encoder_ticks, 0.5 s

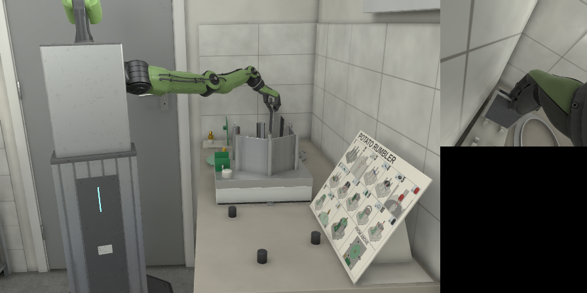R joints 56 63 25 -66 57, 376 -840 939, 10 -12 -99, -25 -96 9, 0, tips 16 42 124, 23 55 125, 7 55 125, -10 42 56. Torso joints 629. Base. Camera -1435 -57 1360, 92 -26 -30, -28 -96 -2
2691,2764,2331,1302,2694,0,16,42,124,23,55,125,7,55,125,-10,42,56,629,0,0,2048

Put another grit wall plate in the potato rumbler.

2690,2765,2333,1301,2694,0,24,93,84,17,27,109,3,27,106,-10,42,57,677,0,0,2048
